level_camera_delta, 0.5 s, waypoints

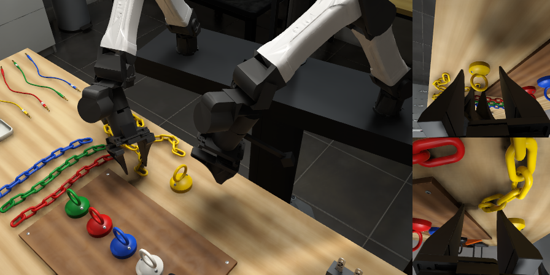R -190 742 689, 30 82 -49, 86 -1 51, 46. L 22 681 614, -44 89 12, -20 3 -98, 50. Camera 1543, -2 69 73, 100 2 0

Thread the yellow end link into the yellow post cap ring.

R500503500500500500481 L500500500
